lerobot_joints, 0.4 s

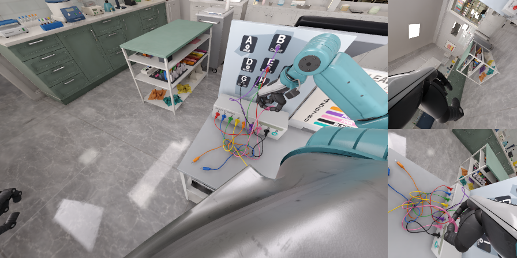R joints -35 61 61 134 69 -103 8, 261 -487 249, -34 -23 -91, 94 1 -35, 1, tips 18 36 106, 18 58 107, 7 45 62. L joints -9 20 29 128 63 -61 -46, 429 338 182, 55 -6 -83, -71 50 -50, 13, tips 18 -27 107, 17 -67 108, 7 -43 74. Torso joints 350. Base. Head -33 52. Camera 117 -42 599, 51 -34 -79, -55 -84 0
{"right_j1.pos": -35.2, "right_j2.pos": 61.2, "right_j3.pos": 60.5, "right_j4.pos": 134.2, "right_j5.pos": 68.6, "right_j6.pos": -102.7, "right_j7.pos": 7.8, "right_grip.pos": 1, "right_thumb_x.pos": 17.9, "right_thumb_y.pos": 35.6, "right_thumb_z.pos": 105.5, "right_index_x.pos": 18.4, "right_index_y.pos": 57.9, "right_index_z.pos": 107.2, "right_middle_x.pos": 6.7, "right_middle_y.pos": 44.8, "right_middle_z.pos": 62.3, "left_j1.pos": -8.9, "left_j2.pos": 20.5, "left_j3.pos": 29.0, "left_j4.pos": 127.9, "left_j5.pos": 63.2, "left_j6.pos": -60.6, "left_j7.pos": -45.6, "left_grip.pos": 13, "left_thumb_x.pos": 17.9, "left_thumb_y.pos": -27.4, "left_thumb_z.pos": 106.7, "left_index_x.pos": 17.2, "left_index_y.pos": -66.8, "left_index_z.pos": 107.8, "left_middle_x.pos": 6.7, "left_middle_y.pos": -43.2, "left_middle_z.pos": 73.6, "t1.pos": 349.7, "forward.pos": 0.0, "left.pos": 0.0, "turn_left.pos": 0.0, "pan.pos": -33.3, "tilt.pos": 52.0}

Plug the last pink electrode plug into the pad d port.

{"right_j1.pos": -33.0, "right_j2.pos": 91.5, "right_j3.pos": 56.3, "right_j4.pos": 112.6, "right_j5.pos": 87.8, "right_j6.pos": -97.5, "right_j7.pos": 10.8, "right_grip.pos": 0, "right_thumb_x.pos": 18.9, "right_thumb_y.pos": 44.8, "right_thumb_z.pos": 100.6, "right_index_x.pos": 20.4, "right_index_y.pos": 47.9, "right_index_z.pos": 101.6, "right_middle_x.pos": 6.8, "right_middle_y.pos": 45.3, "right_middle_z.pos": 61.8, "left_j1.pos": -8.8, "left_j2.pos": 20.6, "left_j3.pos": 29.2, "left_j4.pos": 128.2, "left_j5.pos": 63.3, "left_j6.pos": -60.9, "left_j7.pos": -45.2, "left_grip.pos": 13, "left_thumb_x.pos": 17.8, "left_thumb_y.pos": -27.5, "left_thumb_z.pos": 106.7, "left_index_x.pos": 17.0, "left_index_y.pos": -66.6, "left_index_z.pos": 107.8, "left_middle_x.pos": 6.7, "left_middle_y.pos": -43.2, "left_middle_z.pos": 73.7, "t1.pos": 347.4, "forward.pos": 0.0, "left.pos": -0.1, "turn_left.pos": 0.0, "pan.pos": -33.2, "tilt.pos": 52.0}
